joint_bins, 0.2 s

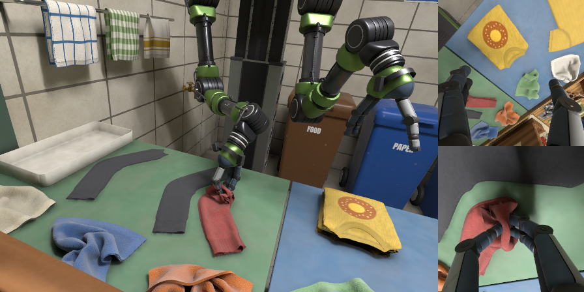R joints -47 14 81 -45 -80 -107, 497 83 825, 12 -5 -99, -90 41 -13, 5, tips 0 -19 145, 12 3 147, -12 3 146. L joints 23 12 131 -16 -95 -168, 483 435 1082, 12 12 -99, 71 69 17, 126, tips 0 75 145, 12 -74 147, -12 -74 147. Torso joints 656. Base. Camera 1111 264 1273, -86 -29 -43, -36 93 8

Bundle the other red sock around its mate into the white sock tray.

136 131 136 149 124 107 0 128 128 128 128 128 128 128 128 128 128 128 128 128 128 128 255 128 128 128 128 128 128 128 128 128 128 128 128 128
